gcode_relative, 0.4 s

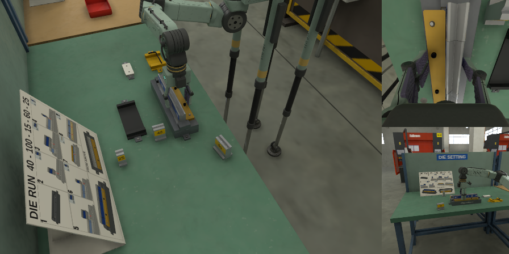R 600 338 69, 1 0 -100, 100 0 1, 64. Base. Camera 845 1095 824, -24 -62 -75, -93 37 0

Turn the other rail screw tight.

G91 G1 X13.6 Y39.8 Z-0.1
M100 (base) -0.3 -0.2 0.0
